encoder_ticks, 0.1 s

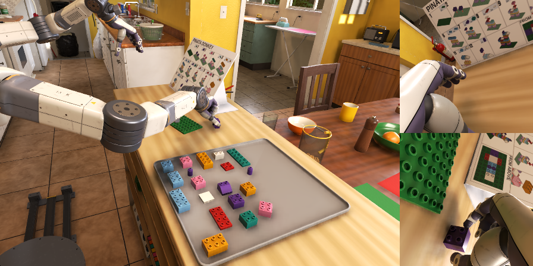R joints 65 51 -70 71 69 -31 -50, 748 -370 29, 57 -37 -73, 54 84 0, 26, tips 15 18 124, 15 75 126, 6 43 75, -10 40 66, -21 39 60. L joints 90 18 -66 88 55 -97 60, 624 32 248, 0 0 -100, -100 0 0, 96, tips 15 12 123, 21 -106 124, 4 -106 125, -13 -107 122, -28 -104 102. Torso joints 705. Camera 29 -944 495, 64 59 -50, 69 -72 4
2789,2624,1248,2861,2838,1695,1480,26,15,18,124,15,75,126,6,43,75,-10,40,66,-21,39,60,3075,2256,1292,3048,2671,940,2731,96,15,12,123,21,-106,124,4,-106,125,-13,-107,122,-28,-104,102,705

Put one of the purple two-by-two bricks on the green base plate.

2781,2621,1247,2856,2838,1704,1476,25,15,18,124,15,75,126,6,43,75,-10,40,67,-21,39,60,3075,2257,1292,3049,2671,940,2731,96,15,12,123,21,-106,124,4,-106,125,-13,-107,122,-28,-104,102,705
